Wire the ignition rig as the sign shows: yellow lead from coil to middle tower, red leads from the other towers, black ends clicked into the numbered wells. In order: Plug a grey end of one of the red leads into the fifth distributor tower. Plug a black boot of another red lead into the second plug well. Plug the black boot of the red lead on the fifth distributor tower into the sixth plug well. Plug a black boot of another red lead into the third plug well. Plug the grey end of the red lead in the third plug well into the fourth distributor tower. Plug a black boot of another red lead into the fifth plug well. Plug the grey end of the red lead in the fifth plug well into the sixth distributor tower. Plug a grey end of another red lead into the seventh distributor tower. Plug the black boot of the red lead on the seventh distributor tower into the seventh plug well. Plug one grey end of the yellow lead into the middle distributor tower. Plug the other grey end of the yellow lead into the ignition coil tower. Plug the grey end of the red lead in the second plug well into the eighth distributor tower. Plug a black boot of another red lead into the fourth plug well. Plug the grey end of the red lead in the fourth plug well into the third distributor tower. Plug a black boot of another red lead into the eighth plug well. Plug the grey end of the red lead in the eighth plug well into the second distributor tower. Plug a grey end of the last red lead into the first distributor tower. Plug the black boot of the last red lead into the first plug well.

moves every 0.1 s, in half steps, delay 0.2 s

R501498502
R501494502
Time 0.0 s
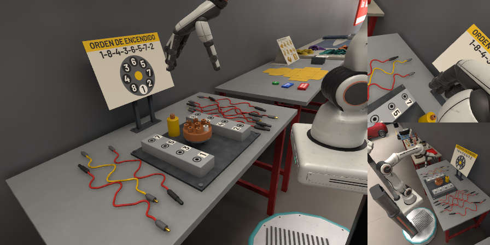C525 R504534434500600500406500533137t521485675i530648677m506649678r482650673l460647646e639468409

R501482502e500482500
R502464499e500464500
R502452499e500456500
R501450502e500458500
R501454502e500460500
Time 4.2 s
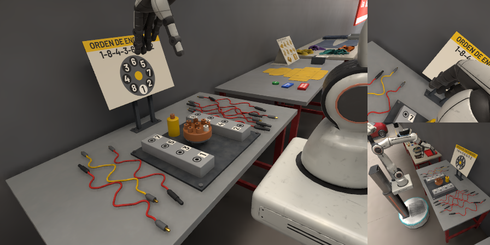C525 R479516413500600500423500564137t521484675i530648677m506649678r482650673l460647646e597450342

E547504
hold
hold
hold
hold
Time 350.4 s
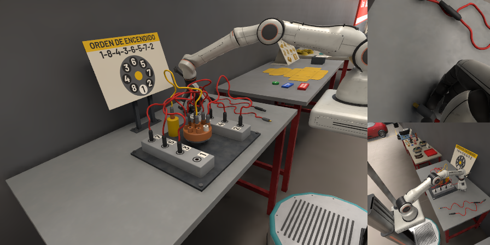C525 R494623545454587483572548550005t524547655i526584657m509562605r486557594l470555584e590515492

R503498500t502514492i503486491m500500497r500500496l500501497
R503500500t503524487i505477485m500500495l501500496
Rt504526486i505475484r500500496l501501496
R503500500t504528485i505474484m500500495r500500496l501501496
Rt504525487i505476486m500500496r500500496
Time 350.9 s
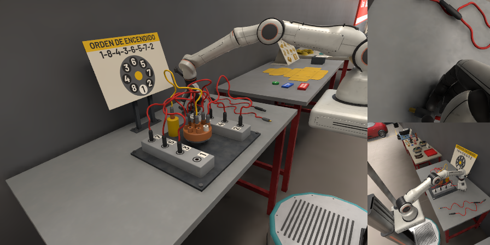C525 R494623545454587482572548550000t524550654i526581656m509562601r486557590l470556581e590515492

R503502497t503521489i504480489m500500496r500501496l500501497
Rt502517491i503484491m500500496r500501496l500501497
Ri503485491m500500496r499501496l500501497
Rt503519490i504483490m500500496r499501496l500501497
R503500500t503522488i504480488m500500496r499501496l500501497
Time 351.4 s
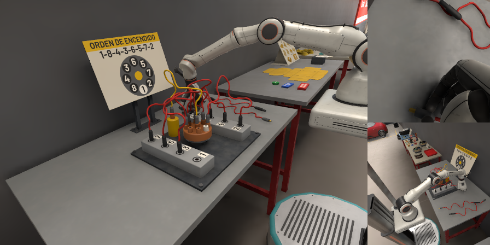C525 R494623545454587483572548550000t524549655i526580657m509562594r486558584l470558575e590515492

Rt504526486i503476485m500501497r500501497
Rt504526486m500502498r500502498l500501498
Rt505529484i503473482m500502498
Rt506531482i506471480m500501499r499502499
R503502497
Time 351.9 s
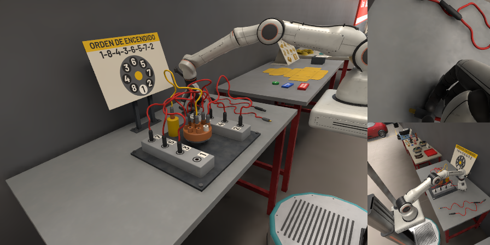C525 R494623545454587483572548551001t523550655i526580658m509564589r486560579l469560572e590516492

R503498497
R503490497
R504486499504500499500t506530482i506472480r500501500
R513488502515502493500t505526486i505475484m500501499r500502499
R517494504525504489500t504522488i504479487m500501497r500502497l500501498
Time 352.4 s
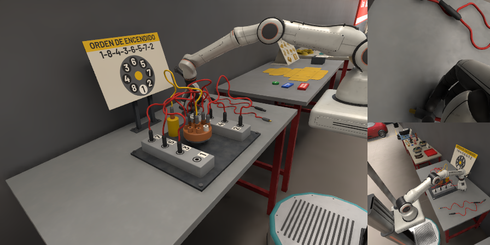C525 R494622545455588485572546552001t523550655i526580658m509564589r485561579l469560572e590514491

R517498504528504489500t504518491i503482490
R520500504529504488500t504522489i503479487m500500499r500500499l501500500
R520500504529504488500t505525487i504476485m500499502r500500501
R518500506529504488500t505528485i505474483l501499502
R520500504530504485500t505530482i505471480r500500501
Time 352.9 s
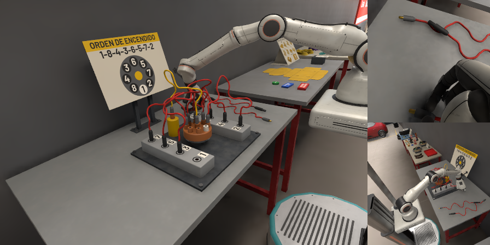C525 R499622548463593507577526558001t523550655i527580658m509565587r486562578l469560571e588512485

R520502504530504485500t506532481i506470479m500500501
R518502506529504488500
R515504505525502492500
R510510502515502495500
R506512500t506531482
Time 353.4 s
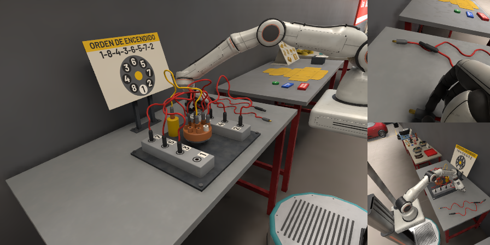C525 R504623550474591532580502560001t522550656i526580658m509564589r486562579l469560572e584517479

Rt505527485i505474483m500500499r499500499l500500499
Rt505523488i505477486m500501497r499501497l500501498
Rt504519491i503481489
Rt503516492i503484491m500500499r500501499l501500500
Rt503516492m500500501r500500501l501499501
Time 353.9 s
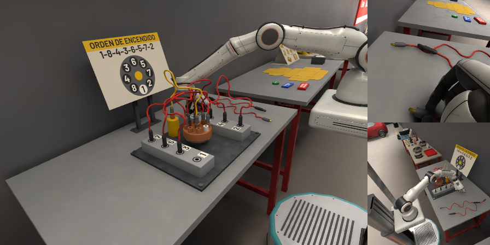C525 R504625551475591534581500559001t523550656i527580659m509565586r485562577l468561570e584519479

R502500499t503513493i498487491m500499504r500499502l501499502
R502502499t502504496i500498495m500499508r500497508l502497507
R501506502t501495498i499508497m500497514r500496512l502496510
R503508503t500493499i498511499m500499510r500497508l501497507
R504506502t501491501i498511501m500501506r500499503l500499503
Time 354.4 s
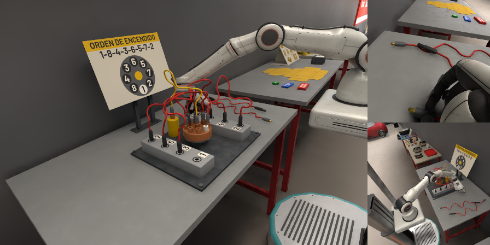C525 R504626551475591534581500559002t524550654i526582656m509563595r486559585l470557577e583520479

Rt500495501i499505501m500500503r500500503l500500502
Ri499501500m500500503
Rr500500503l501500502
Ri500499500m500500503r500500503l501500503
R501496504491500502500t500501500
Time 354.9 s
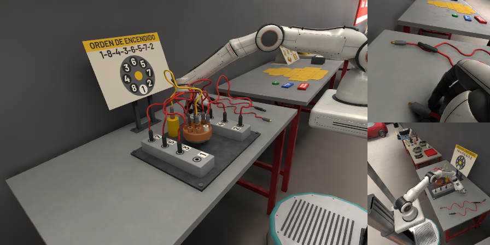C525 R504626551475591534581500559014t524542655i524591656m509562603r486558592l470556582e583520479

R498492510480502504500r500499502
R496490514471502506500
R496492514468502506500
R498494510478500505500
hold
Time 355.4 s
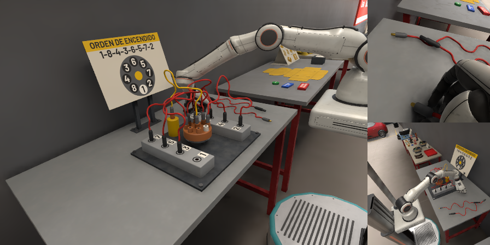C525 R503625552472595515582515556013t524543655i525591656m509562605r486557594l470556584e585520485

R503496500498500501500
hold
Ri500499500
R501496502t500504500i501495500
R503494503
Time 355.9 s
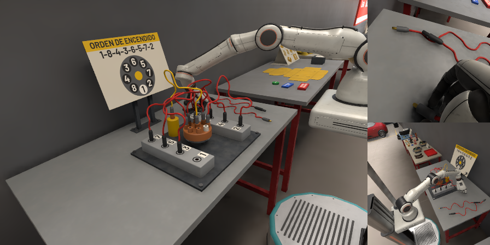C525 R502625552471595513581517556013t524543655i525591656m509562605r486557594l470556584e586520486

R504494502t500504500i501495500
Rt500503500i500495500
Ri500495500
Rt500500499i500498499
Rt501513494i502487493m500500497r500501497l500500498
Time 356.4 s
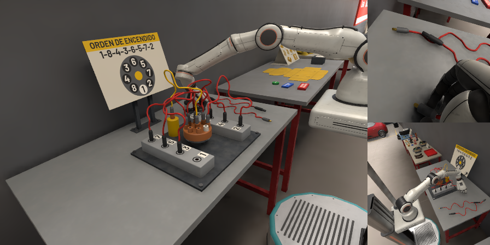C525 R502625553471595513581517556005t524547655i525584657m509562605r486557594l470556584e586520486

Rt503524488i505477486m500499495r500500496l501500496
Rt504529484i506473483r500500496
Rt504528485m500500495r500500496l501501496
R501502502t504528486i505476485r500500496l501501496
R501504502t503524489i504479488m500500495r500501496
